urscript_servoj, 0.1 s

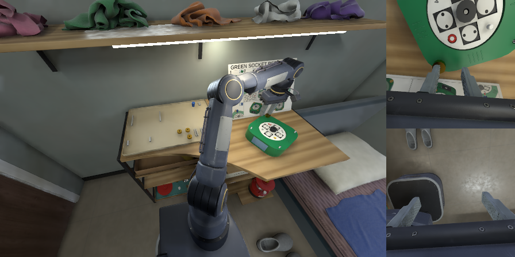R joints -12 -5 -24 109 -23 72 -5, 329 -348 842, 0 0 -100, 0 -100 0, 110. L joints 51 28 43 60 -39 92 -104, 462 509 874, 0 0 -100, -100 -4 0, 38. Torso joints 295. Base. Head 78 47. Camera -12 79 1308, 13 67 -73, 98 -20 0
servoj([-0.2174, -0.0868, -0.4179, 1.9098, -0.3965, 1.2636, -0.0876]) # right
rq_move(0) # right
servoj([0.8917, 0.4916, 0.7497, 1.0475, -0.6729, 1.6117, -1.8198]) # left
rq_move(167) # left
set_torso([0.295])
set_base([0.000, 0.000, 0.0000])
set_head([1.3697, 0.8208])

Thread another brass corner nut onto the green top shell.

servoj([1.0140, 0.3395, 0.7179, 1.2292, -0.5507, 1.5271, -1.5862]) # left
set_base([0.000, 0.000, -0.0007])
set_head([1.3685, 0.8206])
